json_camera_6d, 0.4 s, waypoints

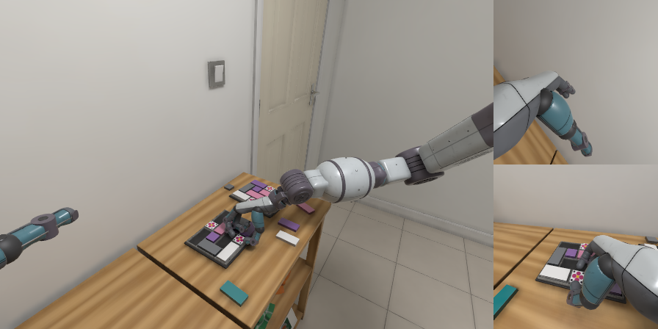R -26 242 789, -32 95 -1, -82 -27 50, 18, tips 24 31 133, 25 86 135, 9 54 92. L -303 74 308, -5 -38 93, 100 -8 2, 119, tips 21 13 152, 30 -130 154, 6 -130 154. Camera 596, 2 -89 -46
{"right": {"position": [-0.026, 0.242, 0.789], "rotation": [-0.469, -0.170, -0.867, -0.823, -0.273, 0.499], "gripper": 0.018, "thumb": [0.024, 0.031, 0.133], "index": [0.025, 0.086, 0.135], "middle": [0.009, 0.054, 0.092]}, "left": {"position": [-0.303, 0.074, 0.308], "rotation": [-0.066, -0.923, -0.379, 0.996, -0.081, 0.024], "gripper": 0.119, "thumb": [0.021, 0.013, 0.152], "index": [0.030, -0.130, 0.154], "middle": [0.006, -0.130, 0.154]}}

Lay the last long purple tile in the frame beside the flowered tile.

{"right": {"position": [-0.024, 0.228, 0.783], "rotation": [-0.484, -0.175, -0.857, -0.810, -0.281, 0.515], "gripper": 0.026, "thumb": [0.024, 0.027, 0.133], "index": [0.024, 0.090, 0.135], "middle": [0.009, 0.054, 0.093]}, "left": {"position": [-0.303, 0.074, 0.308], "rotation": [-0.066, -0.923, -0.379, 0.996, -0.081, 0.024], "gripper": 0.119, "thumb": [0.021, 0.013, 0.152], "index": [0.030, -0.130, 0.154], "middle": [0.006, -0.130, 0.154]}}
